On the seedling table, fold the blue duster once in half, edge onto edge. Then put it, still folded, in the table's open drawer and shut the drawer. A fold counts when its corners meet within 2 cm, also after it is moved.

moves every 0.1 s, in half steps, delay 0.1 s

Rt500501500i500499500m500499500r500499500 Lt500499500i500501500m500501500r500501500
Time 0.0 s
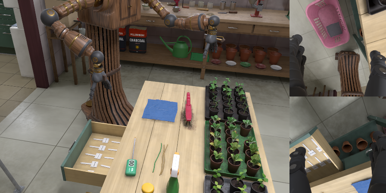C532 R438721611500600500559500581126t500425645i523574647m500574647r477574647e371613632 L622691704500600500441500419126t500576645i523426647m500426647r477426647e554649754

R507496498t500509500i500491500m500491500r500491500 L498498499500504500500t500491500i500509500m500509500r500509500
R520492497500496500500t500512500i500488500m500488500r500488500 L496496499500512500500t500488500i500512500m500512500r500512500
R539488493500494500500t500511499i500489499m500489499r500489499 L493492497500522500500t500489500i500511500m500511500r500511500
R557484491499492502500t500508499i500490499m500490499r500490499 L491488496500530500500t500491500i500511500m500511500r500511500
R570478490499490502500t500507500i500489500m500489500r500489500 L489486496501536498500t500493500i500511500m500511500r500511500
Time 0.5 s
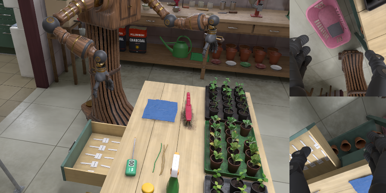C532 R446718609500600500556500583104t500437645i523559647m500559647r477559647e371633640 L621690704500600500429500429105t500563645i523440647m500440647r477440647e553649753

R582474486500488500500t500506500i500488500m500488500r500488500 L487484495499544497500t500494500i500511500m500511500r500511500
R591474485500486500500t500507500i500488500m500488500r500488500 L487482495499550497500t500494500i500511500m500511500r500511500
R595472487497486501500t500507500i500495500m500495500r500495500 L485480494499554497500t500493499i500511500m500511500r500511500
R597468486497486501500t500508499i500495500m500495500r500495500 L483480494500556496500t500492499i500511500m500511500r500511500
R599468486498484499500t500509499 L483480494500556494500t500491500i500511500m500511500r500511500
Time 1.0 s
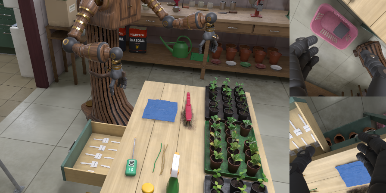C532 R468711606499600500545500589083t500445645i523546647m500546647r477546647e390659647 L617685702503600498406502465082t500555645i523455647m500455647r477455647e551652753

R599468486499484497500t500504500i500499500m500499500r500499500 L483480494500556494500t500491500i500512500m500512500r500512500
R598470484499486497500t500508500i500494500m500494500r500494500 L483480494499556491500t500490500i500512500m500512500r500512500
R598470484498486499500t500503500i500499500m500499500r500499500 L483480494499556491500t500490500i500511500m500511500r500511500
R597468486498486499500t500504500i500499500m500499500r500499500 L482478496500556489500t500490500i500506500m500506500r500506500
R597468486499486497500t500511500i500495500m500495500r500495500 L482478496501554487500t500489500i500504500m500504500r500504500
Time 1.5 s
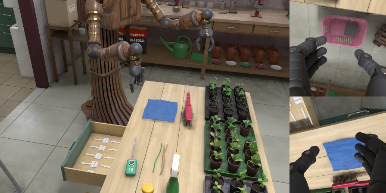C532 R499702601501600500531500595071t500454645i523542647m500542647r477542647e433670651 L613679700511599494404512524051t500541645i523472647m500472647r477472647e545656752

R597470486499484497500t500502500i500501500m500501500r500501500 L481480495501554485500t500488500
R598470484498484499500 L481480493503556486500t500499499
R598468484499486502500 L483480494505556487500t500491498i500506499m500506499r500506499
R598468484500486504500 L483480494505554487500t500495500i500500499m500500499r500500499
R598468484502486505500 L483482494508554486500t500491499i500503499m500503499r500503499
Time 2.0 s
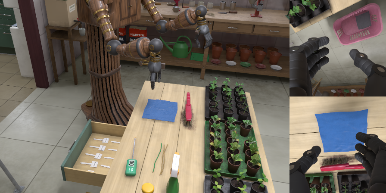C532 R526694596499600501516499599069t500456645i523543647m500543647r477543647e464659650 L608674698519597489431522569036t500530644i523477646m500477646r477477646e538660750

R596470485502486505500t500499500 L485482494508552486500t500498500i500497500m500497500r500497500
R582474486500488504500 L485482494506544489500
R566478489501490503500 L488486498505534491500
R545486494501492503500 L492490499503522493500
R525490497 L492492499502514494500
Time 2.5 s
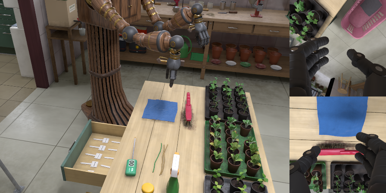C532 R546687593495600503506497600069t500456645i523543647m500543647r477543647e483640647 L605670697524596486463523590036t500528644i523474646m500474646r477474646e534661748

hold
hold
hold
R502500501
L501500503
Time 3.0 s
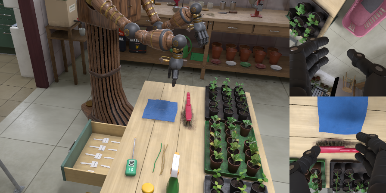C532 R548687593494600503505498600069t500456645i523543647m500543647r477543647e486634647 L604669696525596485467523592036t500528644i523474646m500474646r477474646e533662748

R499500502
R497506501e500508500 L498506499e500508500
R498518499e501518498 L498518499e501520498
R498532499e501530498 L500532500e502532501
R500540500e500536500 L500540500e499538502
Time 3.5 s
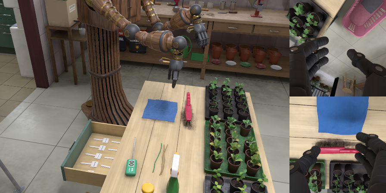C532 R548691593494600503505498600069t500456645i523543647m500543647r477543647e486638647 L604674697525596485467523592036t500528644i523474646m500474646r477474646e533666748

R500546500e500538500 L500546500e497540501
R500544500e500538500 L500544500e499540502
R500538500e500538500 L500540500e500540500
R500536500e500538500 L500538500e500540500
R499536502e500538500 L499536502e502538501
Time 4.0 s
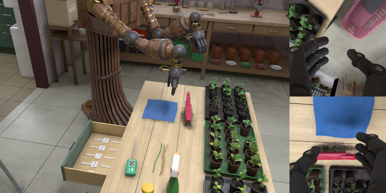C532 R548703593494600503505498600069t500456645i523543647m500543647r477543647e486649647 L604686696525596485467523592036t500528644i523474646m500474646r477474646e532677748

R499534502e500536500 L499534502e502536501
R500534500e500536500 L500532500e501536498
R498536499e501538498 L498536499e501538498
R498538499e500538500 L498538499e500540500
R500538500e500538500 L500538500e500540500
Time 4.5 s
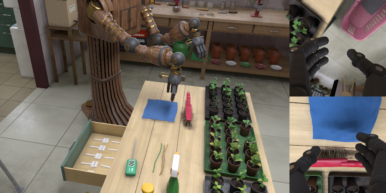C532 R548713593494600503505498600069t500456645i523543647m500543647r477543647e486657647 L604695696525596485467523592036t500528644i523474646m500474646r477474646e532685748

R499538502e500538500 L499538502e502540501
R499536502e500538500 L499536502e502538501
R499536502e500536500 L500536500e500538500
R500534500e500536500 L500534500e503536499
R500536500e500536500 L500536500e500538500
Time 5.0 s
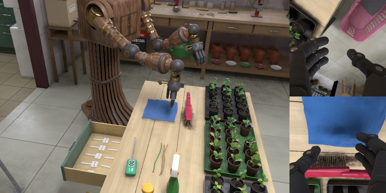C532 R548723593494600503505498600069t500456645i523543647m500543647r477543647e486668647 L604706696525596485467523592036t500528644i523474646m500474646r477474646e532696748

R500534500e500536500 L500534500e500538500
R500526500e501536498 L499526502e503534497
R499512502e501524498 L497512501e503522497
Re501510498
hold
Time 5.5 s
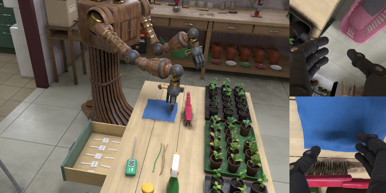C532 R548730593494600503505498600069t500456645i523543647m500543647r477543647e486677647 L604712696525596485467523592036t500528644i523474646m500474646r477474646e533705748

hold
hold
hold
R496506499 L499498502
R495518496
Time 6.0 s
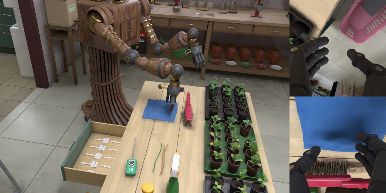C532 R548730593494600502505498600069t500456645i523543647m500543647r477543647e486677647 L604712697525596485467523592036t500528644i523474646m500474646r477474646e533705748

R495526492499500502500 L501502496
R495528490
R494522493
R494516498 L499498502
R496510499 L499498502
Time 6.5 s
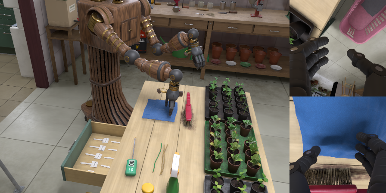C532 R547737591494600502505498600069t500456645i523543647m500543647r477543647e486677646 L604713696525596485467523592036t500528644i523474646m500474646r477474646e533705748

R500504500
L499500502
hold
hold
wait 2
R499498502
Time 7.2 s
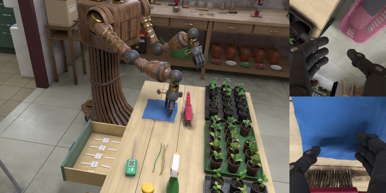C532 R547738591494600502505498600069t500456645i523543647m500543647r477543647e486677646 L604713697525596485467523592036t500528644i523474646m500474646r477474646e533705748

hold
hold
hold
R498502499
R498506499
R500510500
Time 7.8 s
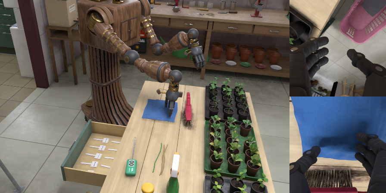C532 R547738591494600502505498600069t500456645i523543647m500543647r477543647e486677646 L604713697525596485467523592036t500528644i523474646m500474646r477474646e533705748

R499512502
R499510502
R500510500
R500508500
R499508502
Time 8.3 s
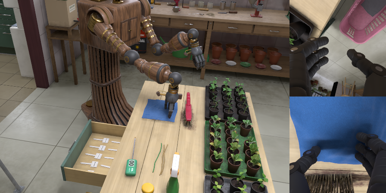C532 R546741591494600502505498600069t500456645i523543647m500543647r477543647e486677646 L604712696525596485467523592036t500528644i523474646m500474646r477474646e533705748

R502510501
R502512501
R499500502
hold
hold
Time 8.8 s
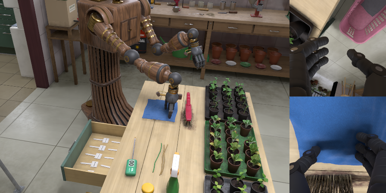C532 R547742591494600502505498600070t500456645i523543647m500543647r477543646e486677646 L604713697525596485467523592036t500528644i523474646m500474646r477474646e533705748

hold
R496500499 L498498499
hold
R500500500
R500502500
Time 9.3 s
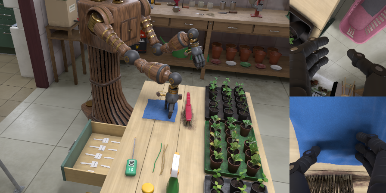C532 R546742591494600502505498600070t500456645i523543647m500543647r477543646e486677646 L604713697525596485467523592036t500528644i523474646m500474646r477474646e533705748

R500502504499502502500r500499501
R503502516499504502500
R506504530500510500500
R506504545500514500500
R508504559499518502500
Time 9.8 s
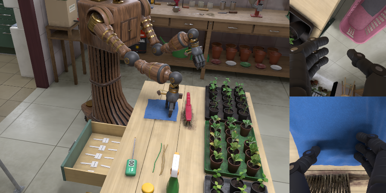C532 R548742597494600503512498599070t500456645i523543647m500543647r477540647e485683650 L604713697525596485467523592036t500528644i523474646m500474646r477474646e533705748

R509504561499520502500r500503500
R511504560500520500500r500504500
R512504558500520500500r500504500
R512504558501520503500r500504500
R513504561501522503500
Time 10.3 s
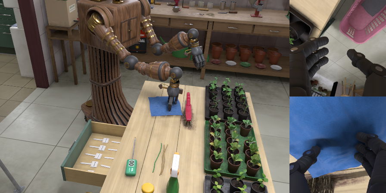C532 R551742613495600504531498595070t500456645i523543647m500543647r477542647e485693660 L604713696525596485467523592036t500528644i523474646m500474646r477474646e533705748

R515504561499524502500r500504500
R517504562499526502500
R517504562500528500500 L501500503
R518504560500530500500
R520504561501530503500r500502501
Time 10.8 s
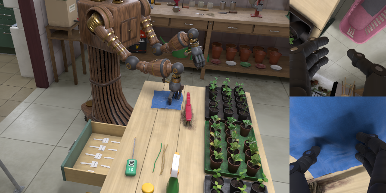C532 R556742629496600505554498584070t500455645i523543647m500543647r477544646e486698671 L604713697525596485467523592036t500528644i523474646m500474646r477474646e533705748

R520504559501530503500
R519504556500530500500
R519504556500528500500
R518504549501524503500
R514504537501518503500r500501500
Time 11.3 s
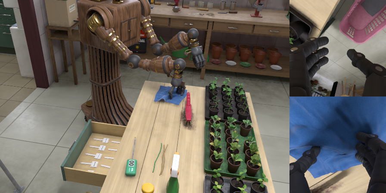C532 R561742644497600506574498567070t500455645i523543647m500543647r477544647e489700681 L604713697525596485467523592036t500528644i523474646m500474646r477474646e533705748

R508504524499512502500
hold
R499504504 L498498499
R501504503 L502500501
hold
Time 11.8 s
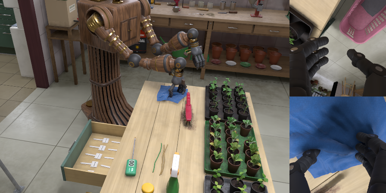C532 R562742647498600506578498563070t500455645i523543647m500543647r477543646e489700683 L604712696525596485467523592036t500528644i523474646m500474646r477474646e533705748

R502498501502500501500r500501501 L498500499497500501500
R501484498501500496500 L488502491492498505500
R500470496501502492500 L478508479488498510500
R493460491503508486500r500499500 L467512468485498516500
R480462484508516484500t500507500i500493500m500493500r500494499 L456516458485498522500
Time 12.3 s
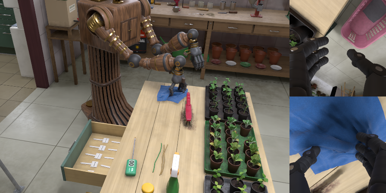C532 R562736646504600508579492561070t500455645i523543647m500543647r477544647e488701683 L600714692518596478464528589036t500528644i523474646m500474646r477474646e532706748

R467474481516530480500t500512500i500488500m500488500r500489499 L447520448485498529500
R460486476522538481500t500512500i500488500m500488500r500488500 L441522441485498533500
R453490476527540485500t500512500i500488500m500488500r500488500 L439526441490500537500
R452492475528540489500t500503500i500499500m500499500r500499500 L443532442497502537500
R453494476528538494500t500512497i500494499m500494499r500494499 L447538443505502538500
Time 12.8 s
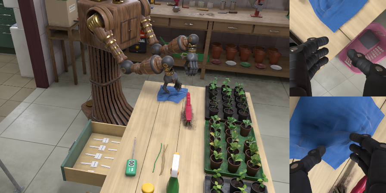C532 R551731640525594522591470527043t500468645i523529647m500529647r477531647e473710673 L584721676488594469454523586036t500528644i523474646m500474646r477474646e531703744

R455496477529538496500t500504500i500497500m500497500r500495500 L451540447514502537500
R456502479529538498500t500511497i500493499m500493499r500493499 L460536459523504530500
R460506481525534501500t500499501i500499500m500499500r500498500 L470530467528504521500
R470510482518528503500 L480522475532502512500
R480512486514520503500 L487514482528502506500
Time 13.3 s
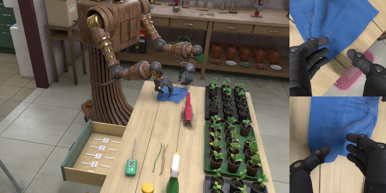C532 R542732635534588534594466491032t500475644i523525646m500525646r477526646e460714664 L574730667464593488454494588036t500528644i523474646m500474646r477474646e536692737

R490506492 L494508493514502503500
R496500499502502501500 L498502499
hold
hold
hold
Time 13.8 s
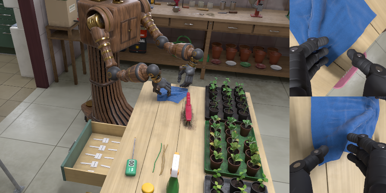C532 R540733634536586535593468483036t500473645i523526646m500526646r477526646e455714661 L572732665462593497455484588036t500528644i523474646m500474646r477474646e539684732

R499508502496502494500 L499510502
R499516502492504488500 L499518504501500498500
R497516501492504488500 L497520503
R493514502495502490500 L494518500
R496514500 L497516501
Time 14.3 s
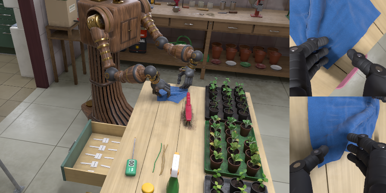C532 R539736634544585530590460483036t500472645i523526646m500526646r477526646e449718664 L572736665463593498455484588036t500528644i523474646m500474646r477474646e538685732

R502514501 L502514501
R506508502 L504508501
L501502503
hold
hold
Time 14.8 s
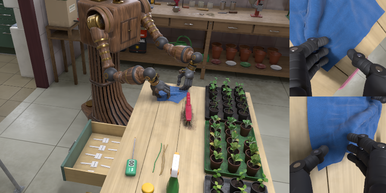C532 R539739634544585530590459483036t500472645i523526646m500526646r477526646e449718664 L572738665463593497455484588036t500528644i523474646m500474646r477474646e538685732

hold
hold
R497498501498502499500 L496498500
hold
R497500497500500500500 L496498499502500501500
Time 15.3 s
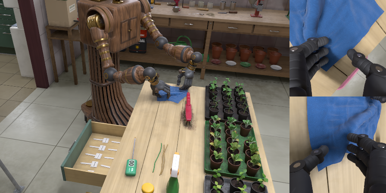C532 R540738634545585529589459483036t500472645i523526646m500526646r477526646e449718665 L572738666463593497455485588036t500528644i523474646m500474646r477474646e538685733

hold
hold
L500500500
R499500502
R499502502 L500502500
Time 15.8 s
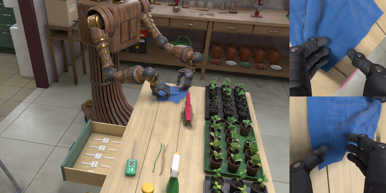C532 R539738633544585529590459483036t500472645i523526646m500526646r477526646e449718664 L572738665463593498455484588036t500528644i523474646m500474646r477474646e538685732

R501504503 L501506503
R502504501 L501506503
R499504504 L502506501498500499500
R496504509 L503508497499502497500
R496504516 L506506496500502496500r500499501
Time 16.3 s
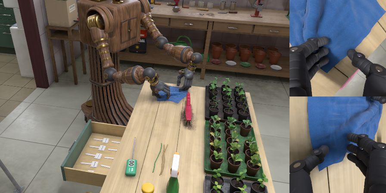C532 R539739635544585529590459483035t500474644i523526646m500526646r477526646e448719665 L572739665464593498455485588036t500528644i523474646m500474646r477476645e538685732

R496504522 L508504497500502496500
R496504528 L510504495498502495500r500496502
R496504533t500497501 L511504493498502495500r500494502
R497504535t500496501 L512504492498504493500
R499504536 L514504490497504492500r500492502
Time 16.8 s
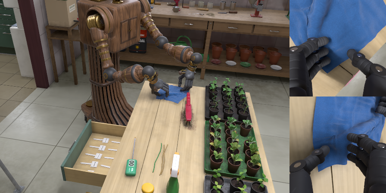C532 R538739642544585529590459483033t500475644i523526646m500526646r477526646e447721671 L575740663469595497457489589036t500528644i523474646m500474646r477478645e539684731

R503504537t500495502 L514504490497504492500r500491502
R505504538t500494502 L514506492498504493500
R506504536 L512506492498504495500r500491502
R507506533t500493502 L511504493498502495500
R508506529 L508504495498502495500r500491502
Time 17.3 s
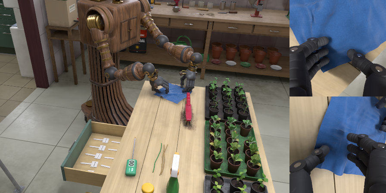C532 R539739651545585529590459483034t500474645i523526646m500526646r477526646e449723679 L578740661474597495459494591036t500528644i523474646m500474646r477475646e539682731

R508506524 L507506494r500492502
R505506515 L506506496499502497500
R503506508t500493501
Rt500493501 Lr500494502
hold
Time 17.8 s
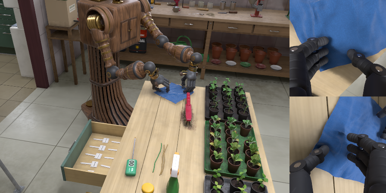C532 R540739654544585529590459483035t500474645i523526646m500526646r477526646e451724684 L579740660478597494460496592036t500528644i523474646m500474646r477473646e539682731

R499506502t500492502
hold
R502504501t500492502 L500506500r500495502
R502504507
R501506515502502501500 L499506502
R500506523504502500500t500493501 L499508504
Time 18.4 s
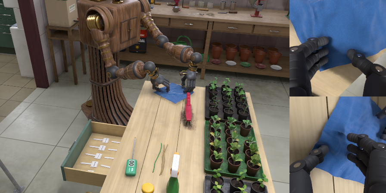C532 R540739655544585529590459483036t500472645i523526646m500526646r477526646e451724684 L579740660478597494460496592036t500528644i523474646m500474646r477473647e539682731

R501504532507502498500 L500508504
R502504535507502498500 L499506504r500496501
R504506536504502500500 L500508506
R504506534504502500500
R505506527504502500500t500495501 L500506506
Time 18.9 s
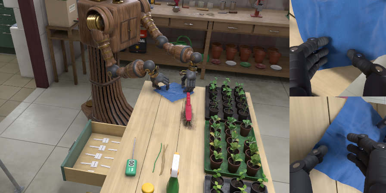C532 R541739663546583532589459480038t500471645i523526646m500526646r477526646e452725692 L579740661478597494460497592036t500528644i523474646m500474646r477472647e538683731

R506504519504502500500 Lr500499500
R503504510t500496501 Lr500501500
Lr500502500
Rt500497501 Lr500502500
Lr500503500
R501498503504504501500t500498500 L501504503r500504500
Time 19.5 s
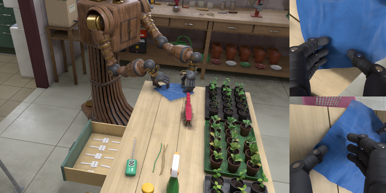C532 R541739667546582534589459478038t500470645i523526646m500526646r477526646e452725696 L579740661478597494460497592036t500528644i523474646m500474646r477470647e538684731

R502484501509512505500 L501498503501500503500
R504470489510526512500t500501500 L501490503r500504500
R508466473507540522500t500503499 L499482502r500503500
R515476454504548529500 L505474498501502498500
R522492436501554532500 L512474492502504494500r500500499
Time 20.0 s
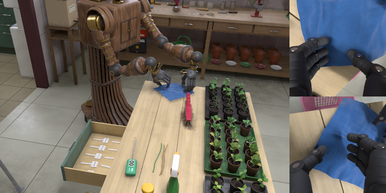C532 R543733663543586528585473455038t500470645i523526646m500526646r477526646e459722692 L580737662477597494460496592036t500528644i523474646m500474646r477475647e539682731

R527500425495556535500 L519482488502504490500
R527502425494556534500t500501500 L526490488500502489500r500499500
R525500428494554534500 L524494492500502489500
R524500430494552532500 L524496494499502491500
R522500442495546526500 L517500494498500493500
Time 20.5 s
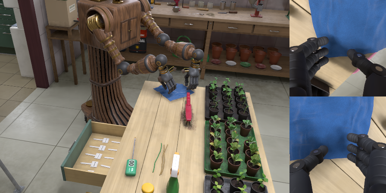C532 R549733642522597508555494417037t500472645i523526646m500526646r477526646e475712681 L586734659486599495463499593036t500528644i523474646m500474646r477474647e541676729

R516502459495534519500 L514500497498500495500
R508500478496518511500 L507500498499500497500
R503498493 L502498501
R500498500498502499500
R497500501
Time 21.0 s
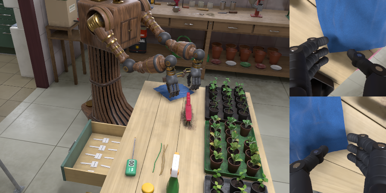C532 R552734634510599502537498407036t500472645i523526646m500526646r477526646e480707678 L589734658488599495463501593036t500528644i523474646m500474646r477474647e542675729

R497498501
R502498501
R504502500 L502502501501500498500
R503512499500500506500 L499512497500500494500
R501520498500500513500 L498520495502502490500
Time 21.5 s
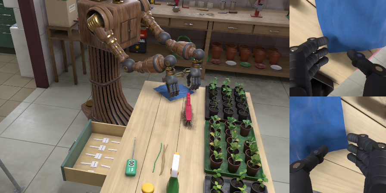C532 R552734634510600501536498407036t500472645i523526646m500526646r477526646e480707678 L589734658490599495463501593036t500528644i523474646m500474646r477474647e541676729

R501524498499500515500 L498524493504502489500
R499524497498500512500 L500524494504502491500
R499520497 L499520497
R500516500 L498516499500500496500
R497508501500502500500
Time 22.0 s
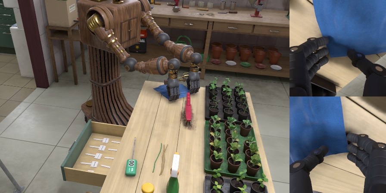C532 R553741633500600500537500407036t500472645i523526646m500526646r477526646e482705678 L589741657497600497464502593036t500528644i523474646m500474646r477474647e539677728

hold
R499500497500500500500 L500500500
R499500497 L499502497
hold
hold
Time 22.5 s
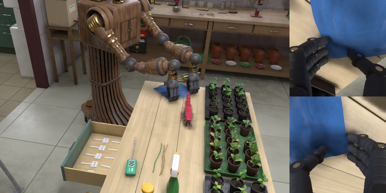C532 R552741633500600500536500407036t500472645i523526646m500526646r477526646e482705677 L588742657498600497464502593037t500528644i523474646m500474646r477474647e539677728

hold
R500500500
R502500501
R502500501
hold
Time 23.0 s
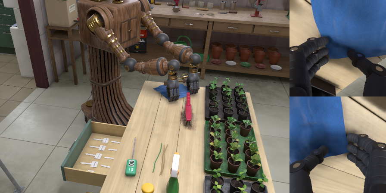C532 R552742633500600500536500407036t500472645i523526646m500526646r477526646e482705677 L588742657498600497464502593037t500528644i523474646m500474646r477474647e539677728

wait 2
R500500500 L500502500
R500502500 L500504500
R500502500 L500506500
R500502500t500504500i500497500m500497500r500497500 L500508500t500497501i500503501m500503501r500504500
R497502501i500496500m500496500r500496500 L497508501i500504500m500504500r500505500
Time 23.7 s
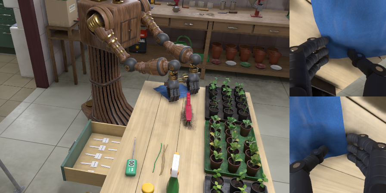C532 R552742633500600500536500407036t500472645i523526646m500526646r477526646e482705677 L588742657498600497464502593037t500528644i523474646m500474646r477474647e539676727

R500504500t500504500 Lt500496501i500505500m500505500r500505500
Rt500504500i500496500m500496500r500496500 Lt500496500i500506500m500505500r500505500
R504504500t500504500i500496500m500496500r500496500 Lt500495500m500505500r500505500
R504506500t500504500i500496500m500496500r500496500 L503508499i500505500m500505500r500505500
Rt500504500i500496500m500496500r500496500 Lt500495500i500505500m500505500r500505500
